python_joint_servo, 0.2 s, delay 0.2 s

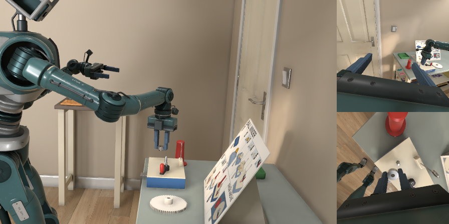R joints 63 25 -66 72 -116 93 -10, 550 -162 909, 0 0 -100, 78 -63 0, 29. L joints -16 36 35 132 -88 49 -43, 421 307 1146, 83 -55 -7, -55 -82 -17, 110. Torso joints 459. Base. Camera 119 -1556 1363, 30 93 -21, 95 -30 5
right.servo_j([1.105, 0.440, -1.156, 1.252, -2.032, 1.617, -0.175])
right.gripper.move(0.029)
left.servo_j([-0.281, 0.622, 0.612, 2.301, -1.538, 0.862, -0.744])
left.gripper.move(0.110)
torso.move(0.459)
base.move(0.000, 0.000, 0.000)

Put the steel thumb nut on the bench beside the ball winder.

right.servo_j([1.088, 0.257, -1.167, 1.113, -2.104, 1.577, 0.165])
right.gripper.move(0.016)
